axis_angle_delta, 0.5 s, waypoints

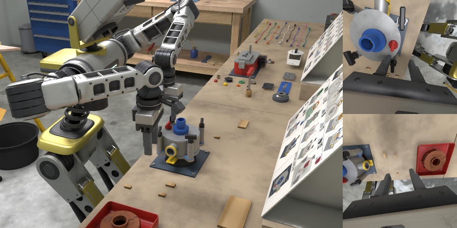R 354 -278 191, 0 0 -100, 7 -100 0, 50. L 308 -7 144, 0 0 -100, -99 10 0, 48. Base. Camera 665 -1103 728, -26 85 -45, 96 29 0

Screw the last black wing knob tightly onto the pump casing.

right position: 0.0 0.1 0.0; rotation: 0.78 -0.35 -0.52 0.1
left position: 1.8 1.9 0.0; rotation: -0.65 -0.71 0.29 0.1; gripper: 4.8
base: 0.0 0.0 0.0
